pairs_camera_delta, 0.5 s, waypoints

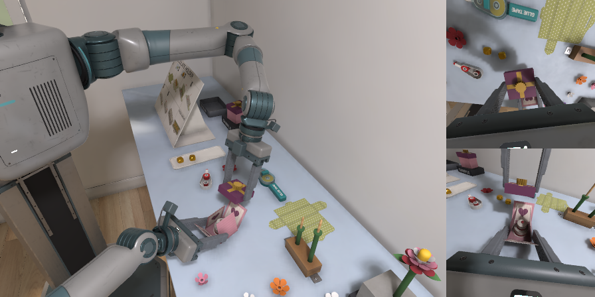R -25 234 815, 62 9 78, 68 42 -59, 67. L 41 118 837, -19 89 42, 67 43 -61, 76. Base. Camera 688, -1 -81 -58

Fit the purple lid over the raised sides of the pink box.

R: position x=-1 y=+0 z=+1 rotation rx=-0.4 ry=-0.2 rz=-0.6 grip=-2 | L: position x=-7 y=+23 z=-19 rotation rx=-0.9 ry=-1.5 rz=-0.2 grip=-2 | base forward=+0 left=+0 turn_left=+0.0
